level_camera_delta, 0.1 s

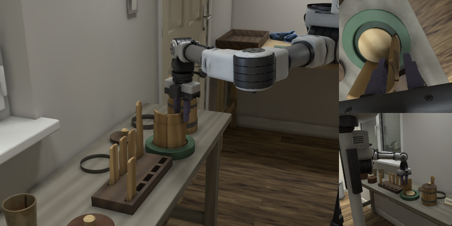R 40 480 1253, -1 100 0, 76 1 -65, 26. Base. Camera 613, 0 35 94, 100 0 0

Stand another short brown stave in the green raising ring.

R500489500 B500500500
